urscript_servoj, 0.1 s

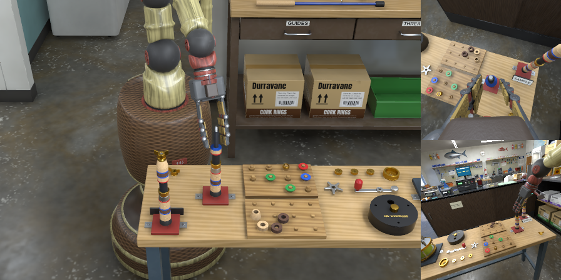R joints 0 -14 31 103 0 33 -1, 589 -3 213, 45 0 -89, 0 -100 0, 43. Torso joints 52. Base. Camera 1798 -462 1153, -76 28 -59, 34 94 0
servoj([0.0081, -0.2404, 0.5325, 1.8005, 0.0051, 0.5772, -0.0113])
rq_move(172)
set_torso([0.052])
set_base([0.000, 0.000, 0.0000])

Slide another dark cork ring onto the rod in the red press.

servoj([-0.0335, -0.2873, 0.5337, 1.8454, -0.0288, 0.5798, 0.0544])
set_base([0.000, 0.000, 0.0001])
